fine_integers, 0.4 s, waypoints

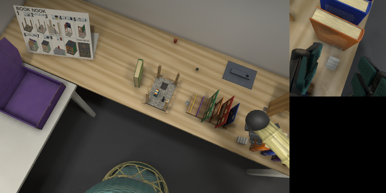R 537 -502 218, -1 -42 -91, -100 4 0, 59. Base. Camera 251 -23 1332, 28 8 -96, 27 -96 0
53680,-50250,21759,19336,-20216,4328,5850,0,0,0

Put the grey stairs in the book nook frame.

53290,-51201,7864,18240,-21076,4008,5853,-8,0,2
